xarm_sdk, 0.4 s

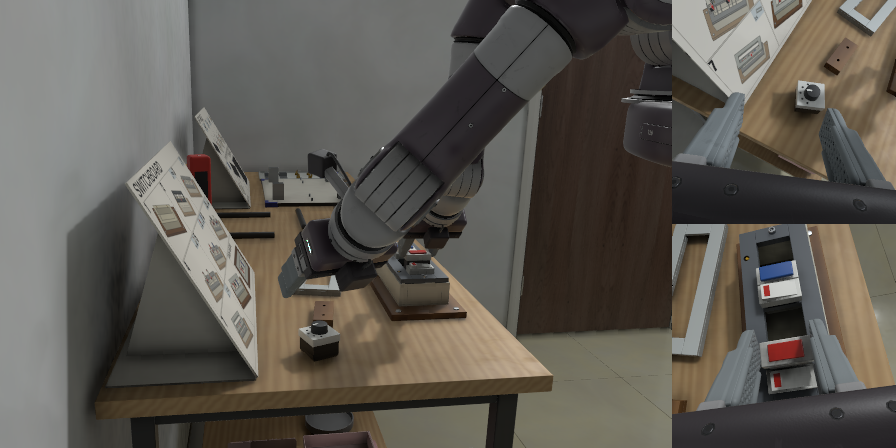R 399 -326 99, 3 -71 -70, -100 -2 -2, 44. L 609 -27 152, 26 -72 -65, -94 -35 1, 67. Base. Camera 678 658 398, -13 -96 -25, -99 13 2
right.set_servo_cartesian([399.5, -325.9, 99.5, -178.7, -45.2, -89.5])
right.set_gripper_position(395)
left.set_servo_cartesian([608.8, -27.5, 151.7, 179.4, -49.7, -69.2])
left.set_gripper_position(603)
base.move(0.0, 0.0, 0.0)

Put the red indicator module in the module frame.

right.set_servo_cartesian([398.9, -325.7, 76.6, -178.8, -45.1, -89.4])
right.set_gripper_position(291)
left.set_servo_cartesian([608.9, -27.6, 151.5, 179.3, -49.7, -69.1])
base.move(0.0, 0.2, 0.0)
